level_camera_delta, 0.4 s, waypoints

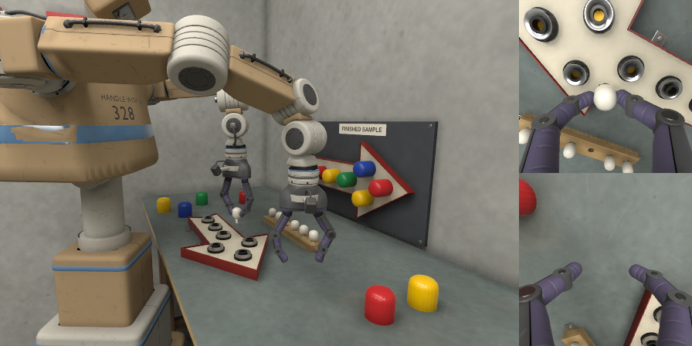R 86 266 605, 0 100 0, -100 0 1, 54, tips 0 -35 146, 0 35 147. L -62 246 853, 1 100 0, -80 0 60, 20, tips 0 18 146, 0 -18 146. Base. Camera 351, 0 16 99, 100 0 0

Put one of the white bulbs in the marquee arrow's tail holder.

R499501500500500500501i500500500 L497501498500491501485t500490497i500515495 B500500500
